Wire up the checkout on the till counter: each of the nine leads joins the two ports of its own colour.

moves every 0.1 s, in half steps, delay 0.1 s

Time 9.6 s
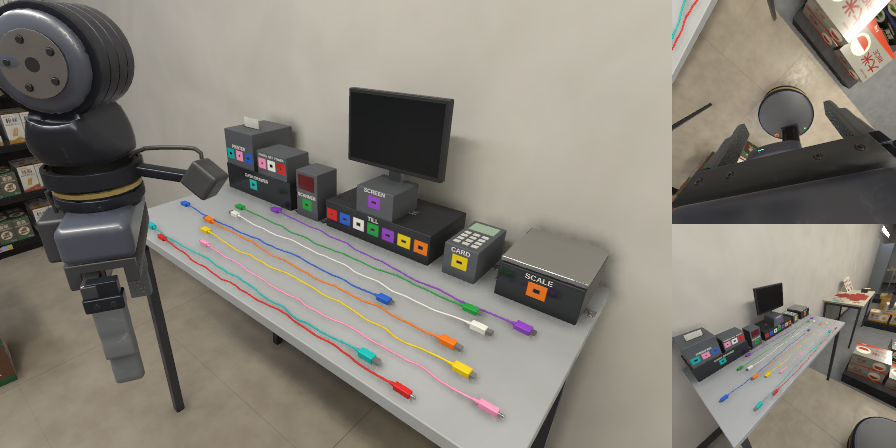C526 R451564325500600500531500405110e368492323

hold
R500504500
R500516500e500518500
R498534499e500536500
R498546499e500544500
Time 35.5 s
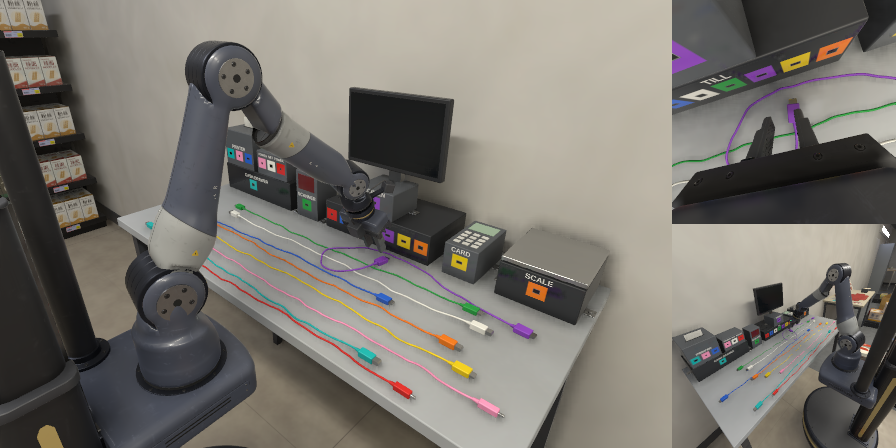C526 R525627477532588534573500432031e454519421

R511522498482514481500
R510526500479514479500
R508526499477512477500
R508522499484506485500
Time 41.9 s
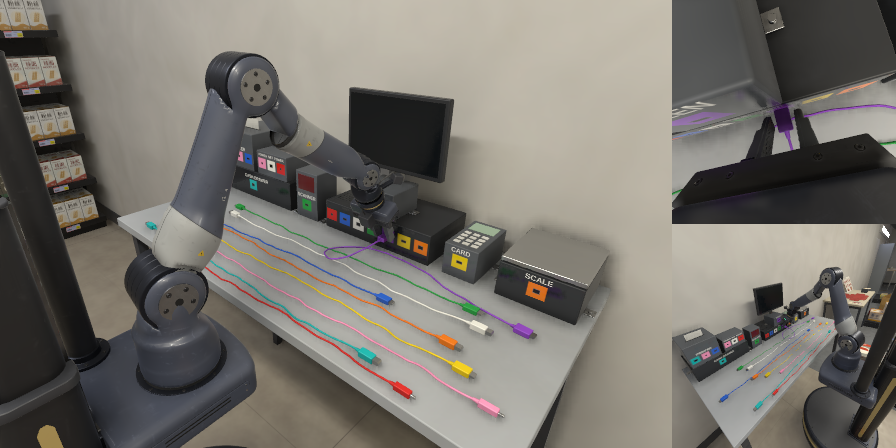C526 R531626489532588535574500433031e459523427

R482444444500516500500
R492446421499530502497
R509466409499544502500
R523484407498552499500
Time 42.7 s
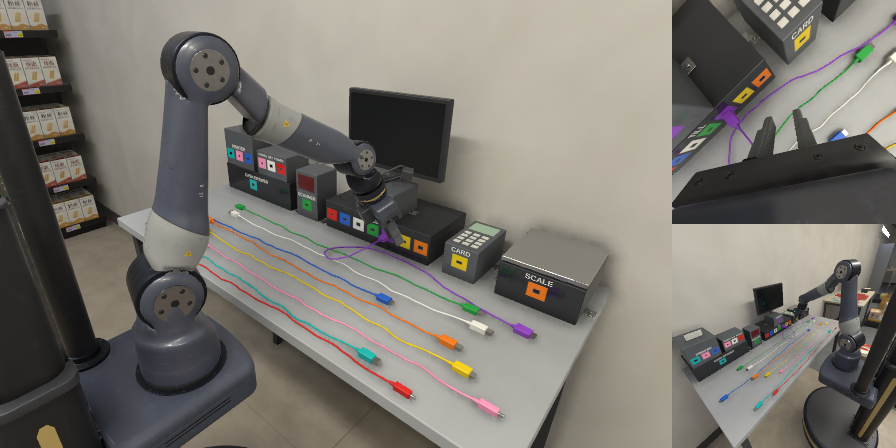C526 R535613459545588514530500404028e448516414

R558508444498556499500
R561508443500556500500
R562508445500558500500
R561510446500556500500
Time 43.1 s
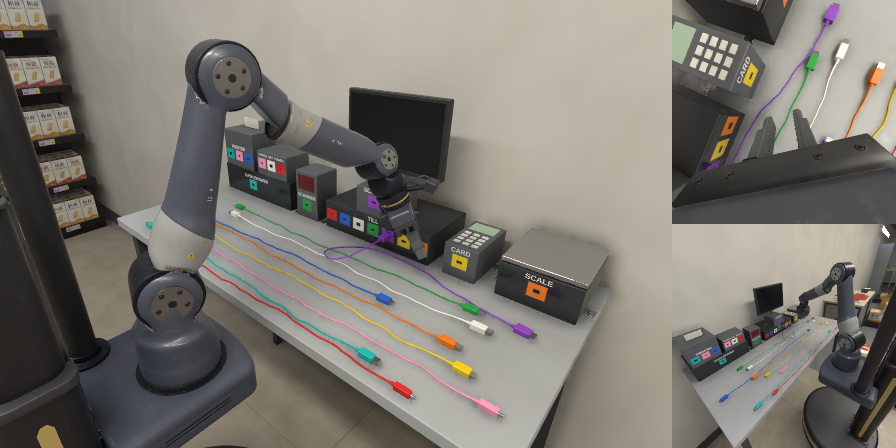C526 R548614446546588494487500401028e457519416

R564524443498556499500
R565538444498554499500
R556546452500544500500
R545544464500534500500
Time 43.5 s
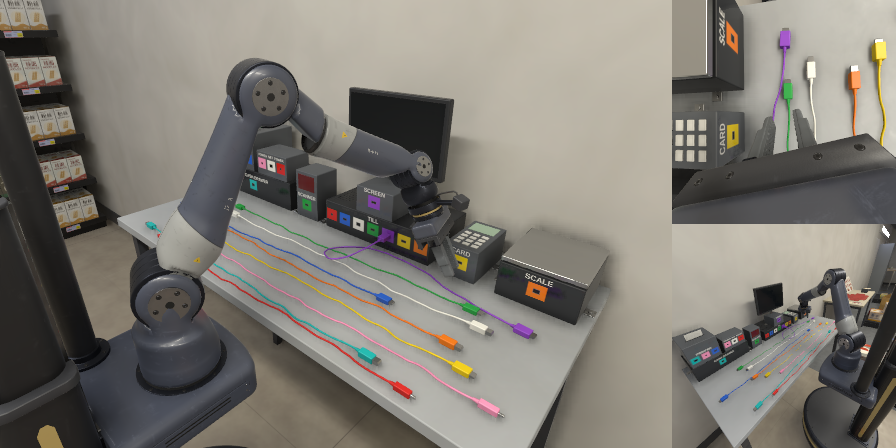C526 R562620433540588475447500415028e471527420

R528530476500522497500
R514516488500510497500
R505504494500504500500
hold
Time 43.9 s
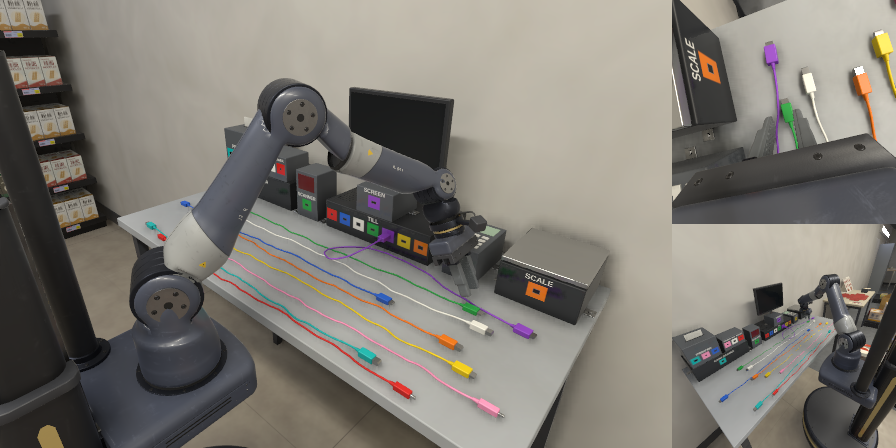C526 R569627428535588468433500426028e480534421

R498498499
hold
hold
R500512493500500500497
R500526487
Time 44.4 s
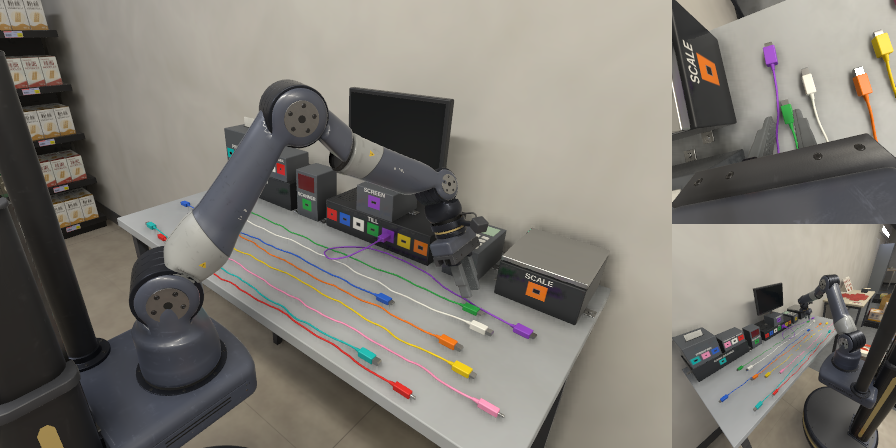C526 R570627427534588468432500426028e480534421

R500530487
R500526493501500498500
R501522496
R500518497500500500475
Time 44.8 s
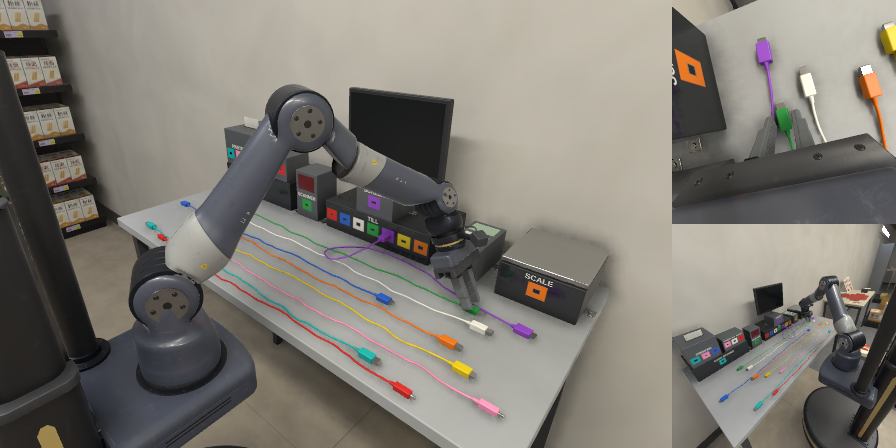C526 R570634425535588468432500427025e483536421

R501510498
R500504500
hold
R500504500
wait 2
R500480500500496500500
R495452504500488500500
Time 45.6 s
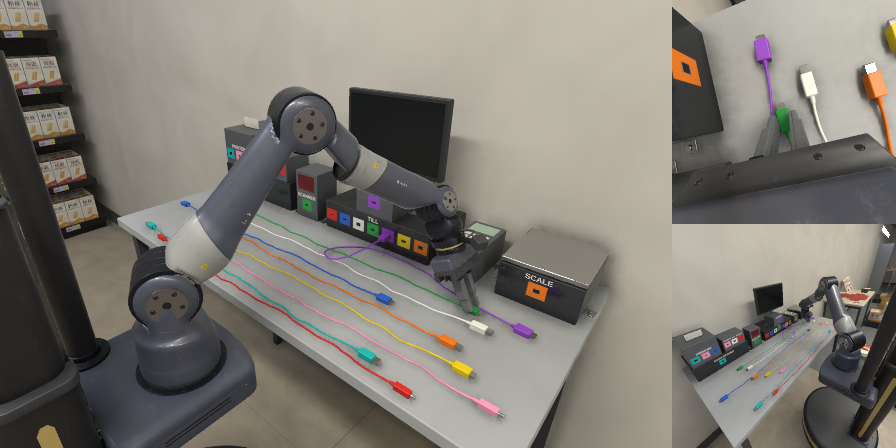C526 R570635425535588468432500427017e484537421

R479426517500476500500
R460416532500464500500
R441430551500452500500
R428454561500448500500
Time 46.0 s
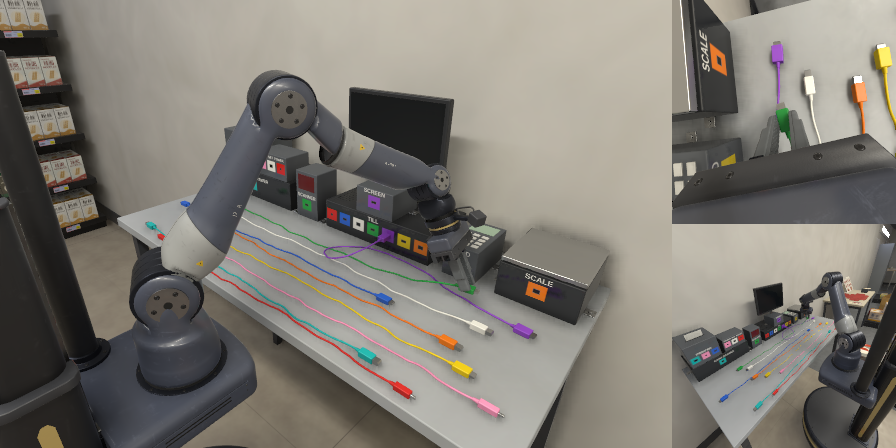C526 R566621429540588475446500416017e474528418

R422470569500446500500
R418480571502444501500
R418486571502444501500
R418486571502444501500
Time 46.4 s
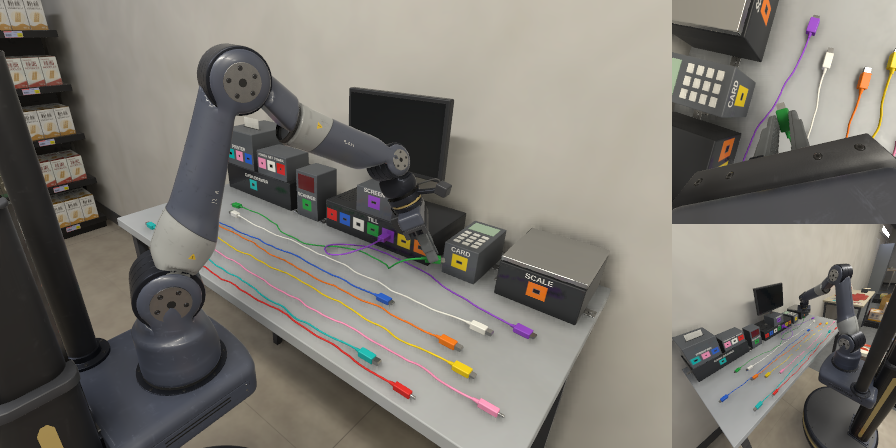C526 R547613446547588495490500400017e454518415

R420486572502444501500
R419486574502444501500
R422486579500444500500
R428488584500446500500
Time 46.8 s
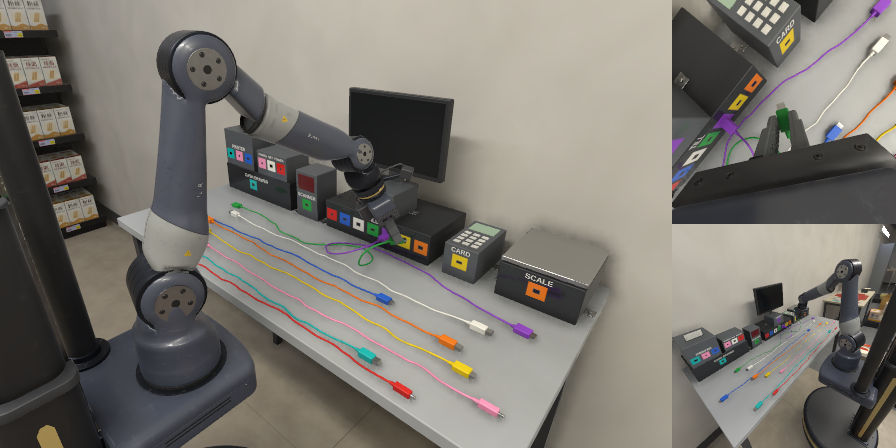C526 R532611460546588513527500404017e445515413

R444492596502448501500
R461494604500452503500
R479498597500460503500
R491498578502472501500
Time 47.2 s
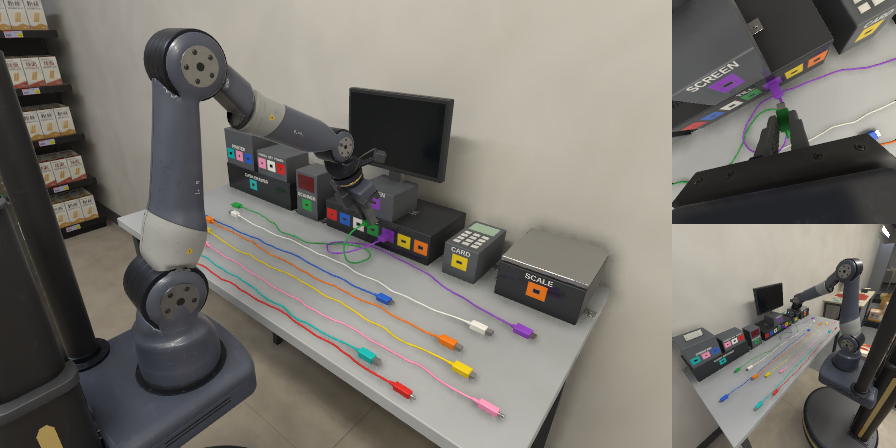C526 R519609484536588530565499424017e444516418

R497500550502482501500
R499500527500490500500
R500498510
hold
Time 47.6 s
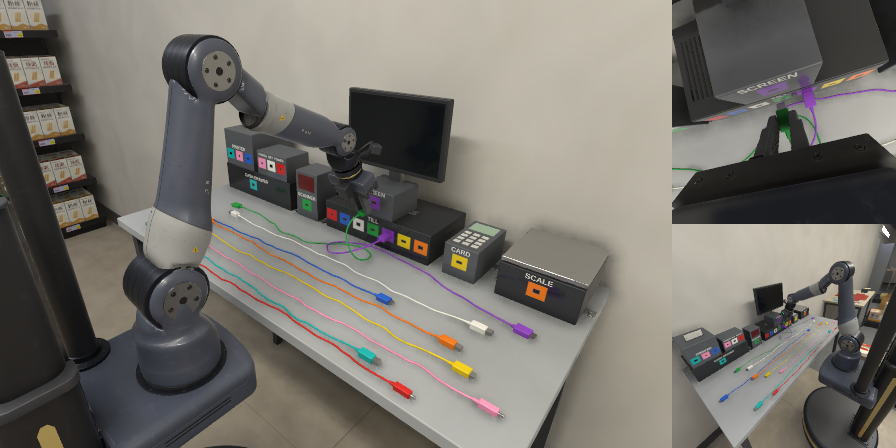C526 R518609493532588534573500432017e446517421

hold
hold
hold
hold
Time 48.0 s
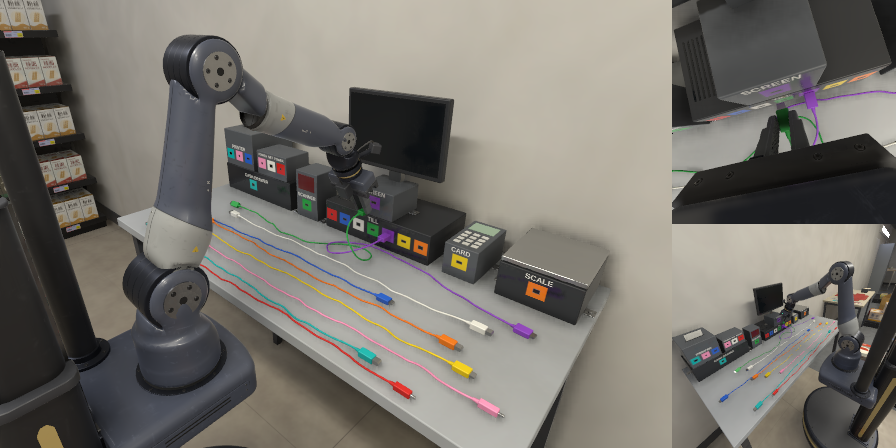C526 R518609494532588534574500432017e446517421

hold
hold
hold
hold
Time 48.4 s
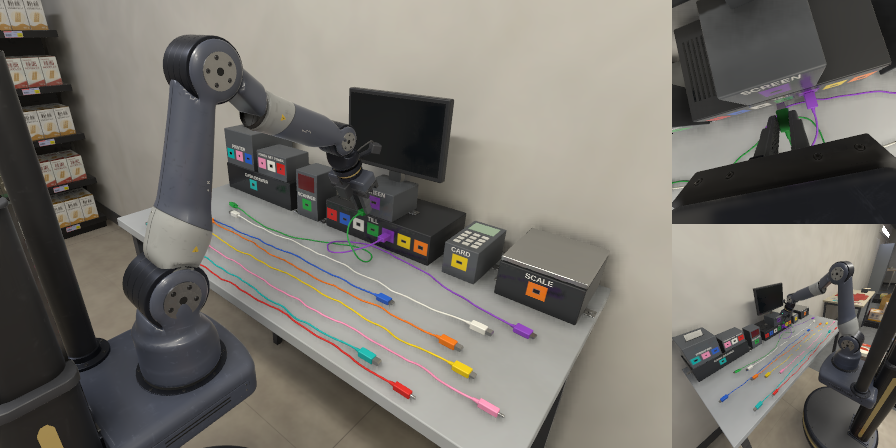C526 R518609494532588534574500432017e446517421

hold
hold
R501520498
R501540498503500500500
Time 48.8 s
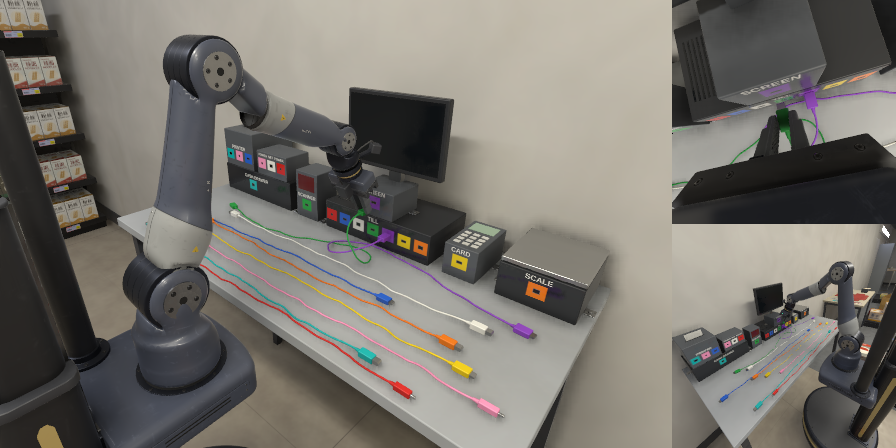C526 R518609494532588534574500432017e446517421

R500558500
R501564498
R502552501
R503534502
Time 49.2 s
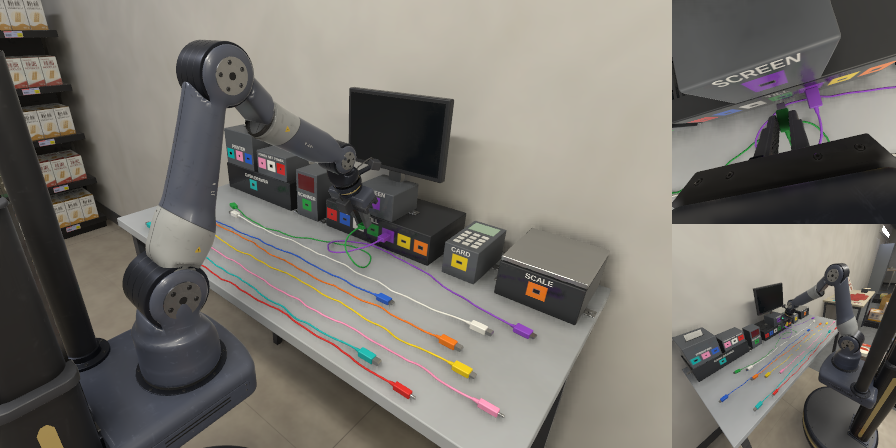C526 R518620494532588535574500432017e451519426

R507516508
R512506511
R512500511
R508498509
